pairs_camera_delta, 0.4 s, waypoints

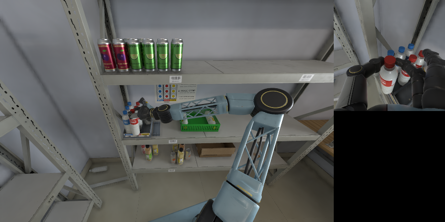R -237 3 796, -83 -5 56, 51 -48 71, 22, tips 0 -23 175, 30 95 176, 0 22 177, -30 95 177. Base. Head -15 34. Camera 1651, 0 -83 -56

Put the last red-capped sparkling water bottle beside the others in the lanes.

position x=-5 y=-23 z=+36 rotation rx=+0.0 ry=+0.0 rz=-0.1 grip=-14 thumb thumb_x=+0 thumb_y=+29 thumb_z=-13 index index_x=+0 index_y=+0 index_z=+0 middle middle_x=+0 middle_y=-44 middle_z=-24 ring ring_x=+0 ring_y=+0 ring_z=+0 | base forward=+0 left=+0 turn_left=+0.0
